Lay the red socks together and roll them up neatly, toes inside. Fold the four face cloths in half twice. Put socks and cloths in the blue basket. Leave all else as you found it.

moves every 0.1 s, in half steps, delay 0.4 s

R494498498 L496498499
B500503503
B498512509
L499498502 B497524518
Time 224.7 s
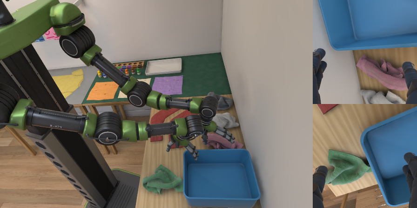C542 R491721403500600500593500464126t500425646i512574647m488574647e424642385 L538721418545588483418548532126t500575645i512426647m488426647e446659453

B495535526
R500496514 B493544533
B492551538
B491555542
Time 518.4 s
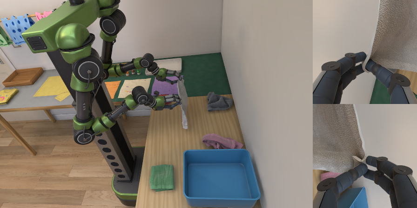C542 R493695469593528522531405491000t500496642i512510647m488503643e370685422 L497695524593528476469595492000t500507646i512494648m488496648e369681560

R511528498498500506500 L513528499502500504500
R518530498498500506500 L518530498501500506500
R523532499498500506500 L523532499501500506500
R526532498498500506500 L526532498503500507500
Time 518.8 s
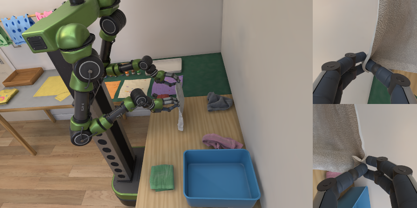C542 R490701470593530522532405493000t500496642i512510647m488503643e368683420 L494700524592530476468595494000t500507646i512494648m488496648e367679562

R528532498498500506500 L528534498503500507500
R531534497499500509500 L531534497501500508500
R537536496499500509500 L537536496501500508500
R541538497499500509500 L541536497503500509500
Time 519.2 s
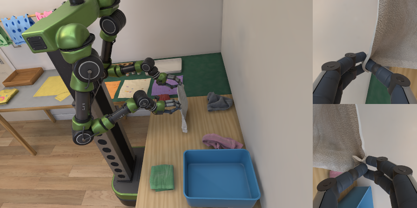C542 R493705469592533522535406494000t500496642i512510647m488503643e370685422 L497705524592532476465594495000t500507646i512494648m488496648e370681560

R547538496497500508500 L547538496503500509500
R549540495496500509500 L549540495503500509500
R551540497498500510500 L549540495501500508500
R551540497498500510500 L549540495501500508500
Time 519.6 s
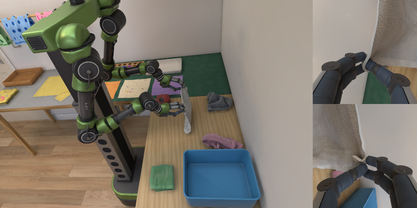C542 R498711469590537522539408495000t500496642i512510647m488503643e375687426 L502711523590537477461592496000t500507646i512494648m488496648e376685558

R548538497499500509500t500509496 L548538497503500509500
R545538495499500509500 L547538496503500509500
R542536495498500510500 L544536496502500511500
R541536497498500510500 L541536497502500511500
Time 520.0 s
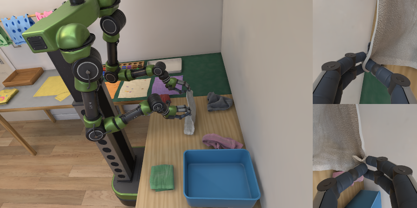C542 R507719468588542521544410496000t500496642i512510647m488503643e383691431 L511719523588542477456590497000t500507646i512494648m488496648e386689554

R540534499498500510500 L538536497504500512500
R538534497498500510500 L537536496505500511500
R537534496496500512500 L537534496503500509500
R537534496496500512500 L537534496502500511500
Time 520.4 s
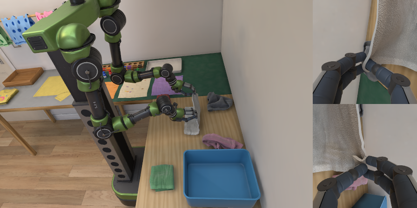C542 R515726468586547521549413497000t500496642i512510647m488503643e393693434 L519726522585547478451587498000t500507646i512494648m488496648e396692552

R537534496496500512500 L537534496502500511500
R536534498498500510500 L536534498504500512500
R534534497498500510500 L534534497504500512500
R531532497498500510500 L531530497503500509500
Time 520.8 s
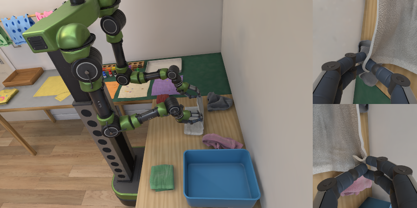C542 R522732467582553520554416499000t500496642i512510647m488503643e402693437 L526732521582553479446584500000t500507646i512494648m488496648e406693550

R521522498 L521520498503500507500
hold
hold
hold
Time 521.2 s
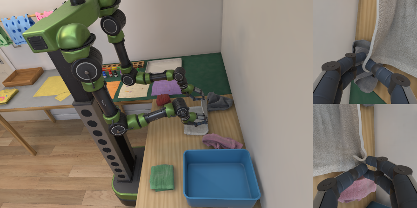C542 R529739467578559519560420500000t500496642i512510647m488503643e411693439 L533739521578559480440580501000t500507646i512494648m488496648e415694548

hold
hold
R490502500498500503500 L492502501500500503500
R481504499495498504500 L481504503504502505500
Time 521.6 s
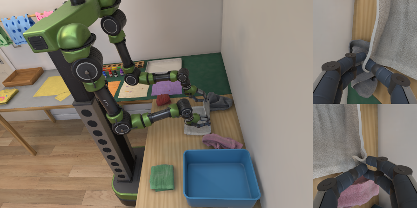C542 R532742466577562519563422501000t500496642i512510647m488503643e415693440 L536742521576562480437578502000t500507646i512494648m488496648e419693547

R473506501494496505500 L472506505505504506500
R467506502493496507500 L468508504507504507500
R467508502494496508500 L466510503507504507500
R466510500494496508500 L466510503507504507500
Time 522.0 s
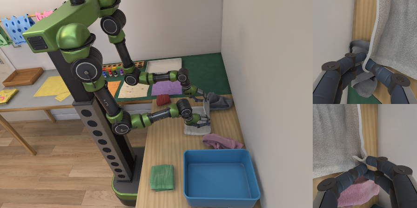C542 R531742466576562519563422501000t500496642i512510647m488503643e415693440 L536742521576562480437578502000t500507646i512494648m488496648e419693547

R466512500494496508500 L466510503507504507500
R464512502493496507500 L464512502505504506500
R462512503495498507500 L461514504504502508500
R459514503497500508500 L458516505503502507500
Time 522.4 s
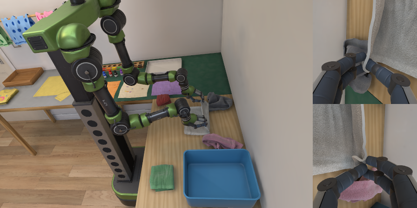C542 R526743466573566518566425505000t500496642i512510647m488503643e413693439 L531743521573566481434575506000t500507646i512494648m488496648e417694548

R456518504498500506500 L456516504503500507500
R453520504498500506500 L454518502503500507500
R456520504498500506500 L456518504503500507500
R456518504497500508500 L456520504501500508500
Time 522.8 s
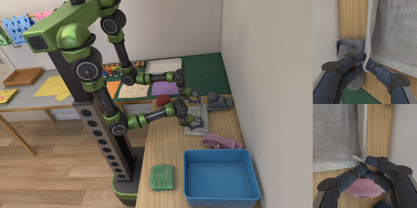C542 R520746467570570517569428509000t500496642i512510647m488503643e410694439 L525746522569570482431572510000t500507646i512494648m488496648e413694548

R462516503497500508500 L462518503501500508500
R464518502500500507500 L464516502
R469516503500500507500 L467516502501500506500
R469516503 L469516503501500506500
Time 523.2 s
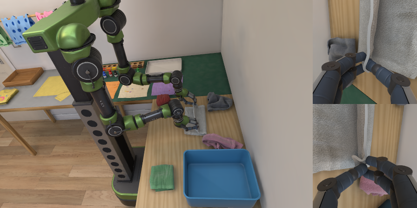C542 R513749467567573516572431510000t500496642i512510647m488503643e405694438 L517749523567573483428569512000t500507646i512494648m488496648e409693549

R472514502498500506500 L472514502501500506500
R472514502 L473514503501500506500
R476514503498498506500 L474514502503500507500
R479512502 L480512501
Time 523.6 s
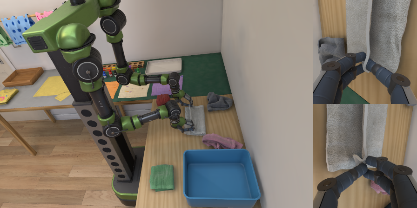C542 R507752468564576515575435510000t500496642i512510647m488503643e402693437 L511752523563575483425565512000t500507646i512494648m488496648e405693550

R486508500499500504500 L486508500
hold
hold
hold
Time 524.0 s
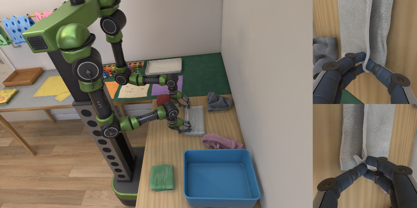C542 R502755468561578515577437511000t500495642i512510646m488503643e399693436 L506755523561578484423563512000t500507646i512494648m488496648e402693551

hold
R499498502t500507497i500490496m500497499 L497496500t500484492i500512494m500512494
R499496502t500497500i500499498m500506501 L497494500t500497496i500501497m500500497
R497492500t500485503i500510500m500516503 L497492500t500512499i500488499m500487499
R497490500t500481503i500513500m500518503 L497492500t500517500i500484500m500483500
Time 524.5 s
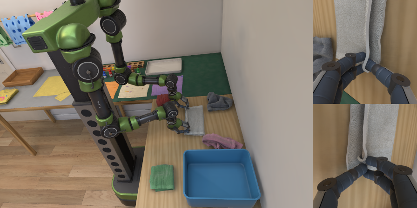C542 R500756468560579514578439511000t500495642i512510646m488503643e399693436 L504756523560579485422562513000t500507646i512494648m488496648e402693551

R491488499t500483503i500514501m500515502 L493490503t500519501i500483500m500481500
R483486496t500491501i500507501 L488488504t500510500i500490500m500489500
R473484493t500497500i500503500 L478484507t500503500i500496500m500495500
R466482493 L472482509m500499500
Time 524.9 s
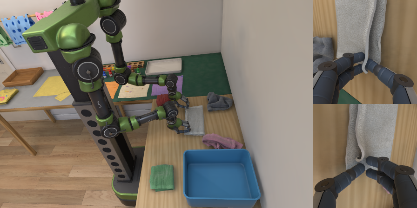C542 R500756468560579514578439511007t500488644i512513646m488512645e399693436 L504756524560579485422562513005t500512645i512489646m488490646e402693551

R466482493 L469480510
R472482495500502500500t500498500i500503500m500503500 L468480512i500501500
R484482499505512503500 L472480512501502498500
R495484504510526507500t500496500i500504500m500504500 L474478513501504496500
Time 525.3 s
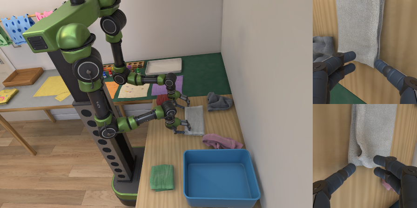C542 R497753468560579514578439511030t500476646i512523647m488523647e397693435 L502754524560579485422561513031t500525645i512476646m488476647e400692552

R501484508513534509500t500496500i500503500m500503500 L475476514500506493500
R506484512513538509500t500496500i500503500m500503500 L477474516500506493500
R509482516513538509500t500496500i500504500m500504500 L477470516501506491500
R512482518515540510500t500497500i500504500m500504500 L477468516503506492500
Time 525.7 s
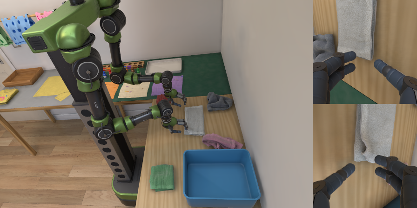C542 R493750467559579513579439507034t500474646i512525647m488525647e392692433 L497750526560578484423562514031t500524646i512477647m488476647e394691553

R512482521515540510500t500496500i500505500m500505500 L479466517501506491500
R514484522515540510500 L480464518500506493500
R516484523515538510500t500495500i500504500m500505500 L482462519500506493500
R516488523515538510500i500503500 L482462519502504494500
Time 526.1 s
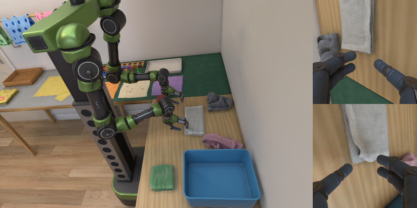C542 R494748469557582506582444484043t500469646i512529647m488529647e395693434 L493745529563576482426565517030t500524646i512477647m488476647e388690554

R517490524515538510500t500495500i500505500m500505500 L488472514502502494500
R516494523513538509500 L493486507
R516494523514540512500t500496500i500505500m500504500
R516498523512540514500t500496500i500504500m500504500 L497498500500500500500
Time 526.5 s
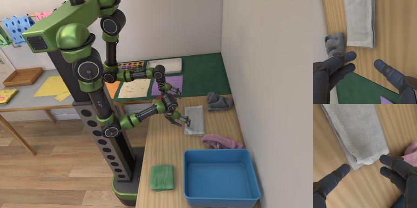C542 R497745473552585500578452460052t500465646i512534647m488534647e400693436 L490739532565573480430568519030t500524646i512477647m488476647e381687554

R517498524512540514500t500496500i500504500m500504500
R516500523511540515500t500496500i500504500m500504500 L498500499
R517498524511540515500m500503500
R517500524511540515500t500496500i500504500m500504500
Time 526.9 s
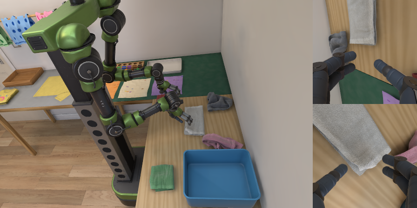C542 R500744477546589495569461439061t500461646i512538647m488538647e405694438 L489737534567572480431570520030t500524646i512477647m488476647e379686553

R519500525511540515500
R519500525511542515500t500496500i500504500m500504500
R519500525511542515500
R521502526511540515500t500497500i500504500m500504500
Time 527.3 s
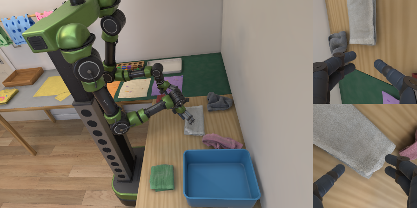C542 R503744481536593491555471421069t500456646i512542647m488542647e412693440 L489737533567572480431569520030t500524646i512477647m488476647e379686553

R519504528511540515500
R521504529511540515500t500497500i500504500m500504500
R521506529511540515500t500497500
R521508529512540514500t500496500i500503500m500503500
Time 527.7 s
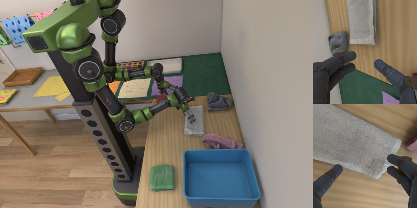C542 R506745485524596490535481408077t500452646i512546647m488546647e418693443 L489737533567572480431569520030t500524646i512477647m488476647e379686553

R522510528512542514500
R521510526512540514500i500502500m500502500
R515506520508526510500
R506504509504512505500
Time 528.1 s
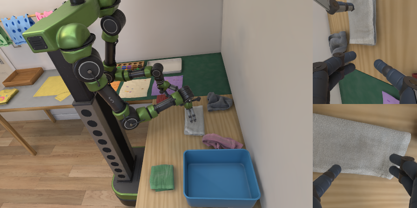C542 R510746491512599492513490401083t500449646i512550647m488550647e425691445 L489737533567572480431569520030t500524646i512477647m488476647e379686553

R500500503502504501500
hold
hold
R500512500
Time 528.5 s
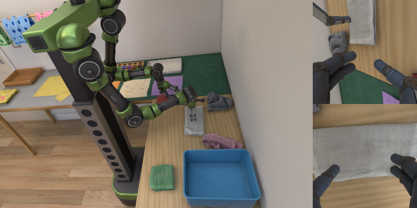C542 R513748495503600496493496400087t500447646i512552647m488552647e430690447 L489737534567572480431569520030t500524646i512477647m488476647e379686553

R500524500502500501500
R502530501
R502530501503502502500
R499528502
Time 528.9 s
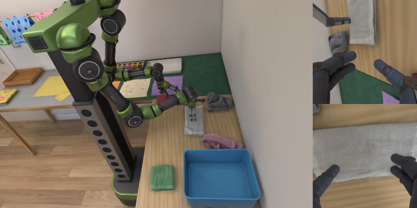C542 R513748495503600496492497400088t500447646i512552647m488552647e430690448 L489737533567572480431569520030t500524646i512477647m488476647e378686553

R497526500502502504500
R498522499
R500520500
R500518500502502501500
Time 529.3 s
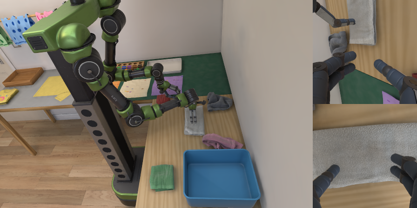C542 R514753496502600497492498400088t500447646i512552647m488552647e431690448 L489737534567572480431569520030t500524646i512477647m488476647e379686553

R500514500
R498512499
R498508499
hold
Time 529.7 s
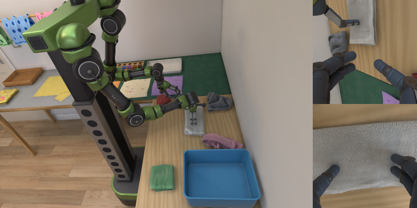C542 R514757496500600498491498400088t500447646i512552647m488552647e432689448 L489737534567572480431569520030t500524646i512477647m488476647e378686553

hold
hold
Rt500502500i500499500m500499500
Rt500506500i500495500m500495500
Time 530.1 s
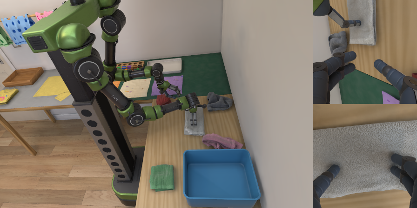C542 R514759496500600499490499400088t500447646i512552647m488552647e433689448 L489737533567572480431569520030t500524646i512477647m488476647e378686553

Rt500511500i500491500m500492500
Rt500513500i500490500m500490500
Rt500512499i500490500m500490500
Rt500509500i500491500m500491500
Rt500505500i500494500m500494500
Rt500499500i500499500m500499500
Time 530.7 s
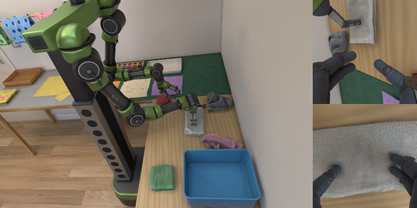C542 R514759496500600499490499400081t500451646i512549647m488549647e433689448 L489737534567572480431569520030t500524646i512477647m488476647e379686553

Rt500493500i500504500m500504500
Rt500492500i500505500m500505500
Rt500492500i500505500m500505500
Rt500494500i500504500m500504500
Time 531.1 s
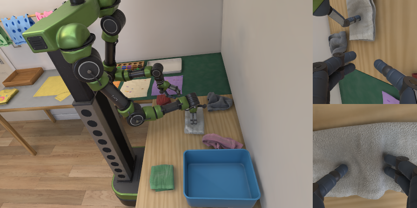C542 R514759496500600499490499401061t500462645i512540646m488540647e433689448 L489737533567572480431569520030t500524646i512477647m488476647e379686553

Ri500504500m500504500
hold
Rt500503500i500498500m500498500
Rt500509500i500493500m500493500
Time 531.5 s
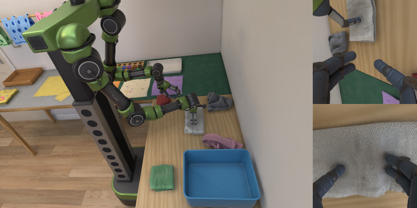C542 R514759496500600499490499401070t500456645i512543646m488543647e433689448 L489737534567572480431569520030t500524646i512477647m488476647e379686553

Rt500513500i500490500m500490500
Rt500513499i500490499m500490499
Rt500512498i500490499m500490499
Rt500507499i500492499m500492499
Rt500503500i500495500m500495500
